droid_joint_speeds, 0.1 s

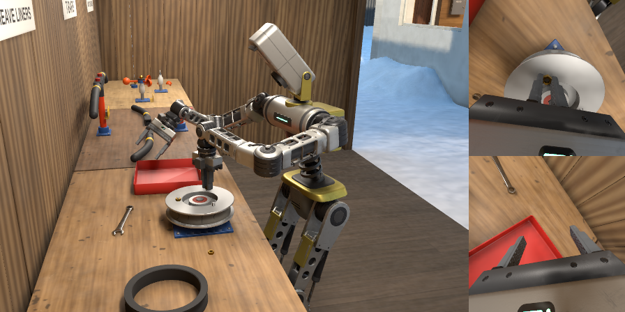R joints 35 54 -19 111 -132 78 -25, 541 -328 170, 71 5 -71, 59 -60 54, 88. L joints 81 13 -80 92 -98 98 96, 422 -4 111, 0 0 -100, -32 95 0, 16. Torso joints 420. Base. Camera 1026 1362 753, -44 -84 -33, -89 46 0

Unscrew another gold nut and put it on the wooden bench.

[0.00, 0.00, 0.00, 0.00, 0.00, 0.00, 0.00, 0.20, -0.07, -0.02, 0.09, -0.03, -0.03, 0.07, 1.93, 0.93, 0.000, 0.000, 0.000, 0.00]
